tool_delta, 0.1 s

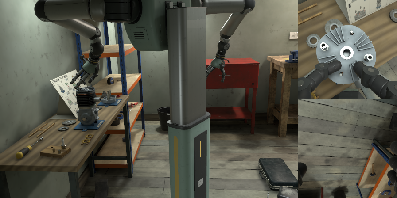R 419 394 1839, -23 96 13, -96 -21 -18, 117, tips 0 -68 145, 23 67 147, 0 67 147, -23 67 147. L -374 316 1574, -39 84 38, 67 -3 74, 16, tips 0 18 144, 23 -91 138, 0 -16 147, -23 -95 135. Base. Camera 596, -1 27 96, 100 5 0

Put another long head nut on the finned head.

R501501499500500500501t500499500i500499500m500500500r500499500 L479451490504493485502t500501500i500490492m500499500r500494496 B500500500
